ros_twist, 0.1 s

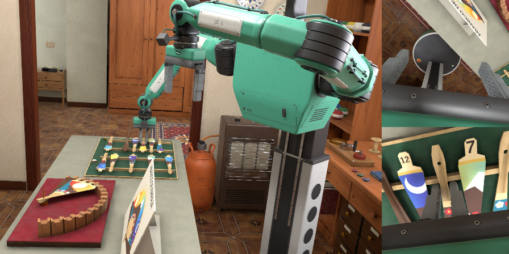R 56 -783 25, 1 0 -100, -79 61 -1, 15. L 498 -8 460, 0 0 -100, 0 -100 0, 110. Base. Camera 1213 806 672, -65 -70 -27, -74 66 7

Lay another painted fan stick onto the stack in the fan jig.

right_twist: {linear: {x: 0.001, y: -0.003, z: 0.039}, angular: {x: 0.00, y: 0.00, z: 0.00}}
right_gripper: {position: 0.000}
left_twist: {linear: {x: 0.000, y: 0.000, z: 0.000}, angular: {x: 0.00, y: 0.00, z: 0.00}}
left_gripper: {position: 0.110}
cmd_vel: {linear: {x: 0.000, y: 0.000}, angular: {z: 0.00}}
